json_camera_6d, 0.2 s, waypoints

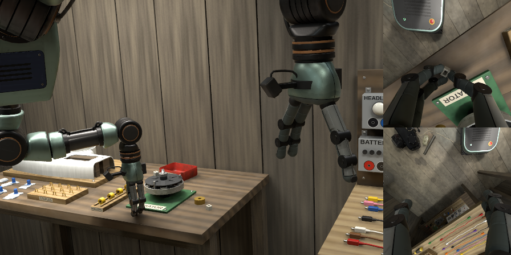R 185 47 694, 7 98 21, -39 -17 91, 126, tips 0 -75 146, 12 74 147, -12 74 147. L -164 238 1348, 7 98 21, -41 -16 90, 2, tips 0 9 145, 12 -13 147, -12 -6 146. Base. Camera 1323, -7 -98 -21
{"right": {"position": [0.185, 0.047, 0.694], "rotation": [-0.919, 0.142, -0.369, -0.389, -0.165, 0.906], "gripper": 0.126, "thumb": [0.000, -0.075, 0.146], "index": [0.012, 0.074, 0.147], "middle": [-0.012, 0.074, 0.147]}, "left": {"position": [-0.164, 0.238, 1.348], "rotation": [-0.908, 0.149, -0.392, -0.413, -0.161, 0.896], "gripper": 0.002, "thumb": [0.000, 0.009, 0.145], "index": [0.012, -0.013, 0.147], "middle": [-0.012, -0.006, 0.146]}, "base": [0.000, 0.000, 0.000]}

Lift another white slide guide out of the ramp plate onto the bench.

{"right": {"position": [0.185, 0.047, 0.695], "rotation": [-0.919, 0.143, -0.368, -0.389, -0.164, 0.907], "gripper": 0.126, "thumb": [0.000, -0.075, 0.146], "index": [0.012, 0.074, 0.147], "middle": [-0.012, 0.074, 0.147]}, "left": {"position": [-0.164, 0.244, 1.350], "rotation": [-0.909, 0.146, -0.391, -0.412, -0.162, 0.897], "gripper": 0.000, "thumb": [0.000, 0.004, 0.143], "index": [0.012, -0.007, 0.145], "middle": [-0.012, -0.005, 0.145]}, "base": [0.000, 0.000, 0.000]}
